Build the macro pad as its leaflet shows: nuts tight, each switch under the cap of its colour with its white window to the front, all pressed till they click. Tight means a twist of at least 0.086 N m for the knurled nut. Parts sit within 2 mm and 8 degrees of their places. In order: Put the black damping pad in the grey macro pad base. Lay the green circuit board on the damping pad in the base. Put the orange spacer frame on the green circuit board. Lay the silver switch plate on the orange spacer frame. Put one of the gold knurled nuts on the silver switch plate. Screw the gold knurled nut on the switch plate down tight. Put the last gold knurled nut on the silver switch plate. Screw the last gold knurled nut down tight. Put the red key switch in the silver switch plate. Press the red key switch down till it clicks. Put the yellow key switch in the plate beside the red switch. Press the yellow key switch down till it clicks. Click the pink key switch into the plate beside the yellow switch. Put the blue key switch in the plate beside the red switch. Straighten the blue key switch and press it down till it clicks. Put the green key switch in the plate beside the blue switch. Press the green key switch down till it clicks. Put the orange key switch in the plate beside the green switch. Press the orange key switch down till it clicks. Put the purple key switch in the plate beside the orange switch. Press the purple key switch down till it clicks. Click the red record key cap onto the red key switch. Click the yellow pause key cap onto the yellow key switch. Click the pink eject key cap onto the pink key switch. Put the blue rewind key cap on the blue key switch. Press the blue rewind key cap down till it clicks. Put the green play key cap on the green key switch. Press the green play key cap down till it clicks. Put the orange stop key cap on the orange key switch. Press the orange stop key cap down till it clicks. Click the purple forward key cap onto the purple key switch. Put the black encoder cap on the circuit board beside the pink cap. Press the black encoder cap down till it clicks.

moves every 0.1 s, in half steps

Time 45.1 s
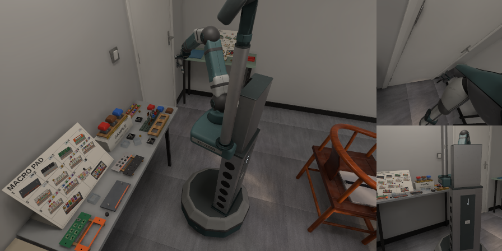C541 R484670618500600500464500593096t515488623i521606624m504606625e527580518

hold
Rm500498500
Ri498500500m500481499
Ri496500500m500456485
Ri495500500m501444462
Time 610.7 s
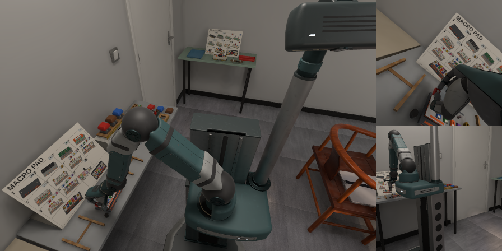C541 R395719365489599494405491528004t518533607i518560608m506544563e466590356

hold
hold
R500506516503502500500
R500514534
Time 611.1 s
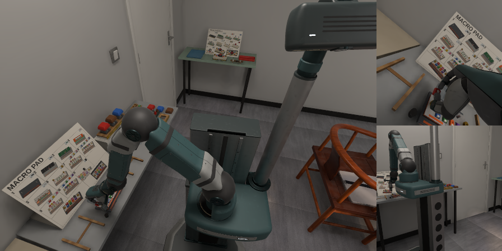C541 R395720367489599495405491529004t518533607i518560608m506544563e466591357

R502524551506504499500
R501528555506504499500
R502532544504504498500
R502530525
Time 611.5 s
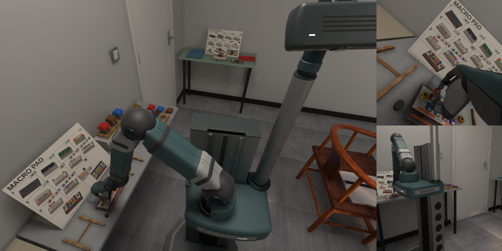C541 R395725376490599498405491531004t518533607i518560608m506544563e463595362

R502518510
R500508503
hold
hold
hold
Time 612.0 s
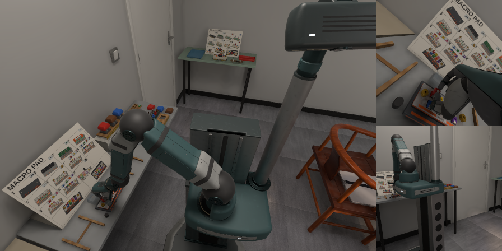C541 R395728377490599499406491531004t518533607i518560608m506544563e461597363

R502498501
hold
hold
R500500500500500500500
hold
hold
hold
R500500497
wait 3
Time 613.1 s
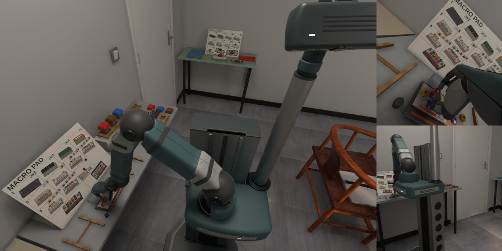C541 R395728377490599499405491531004t518533607i518560608m506544563e461597363

R500504497
R499510494
R500512497
R500508500
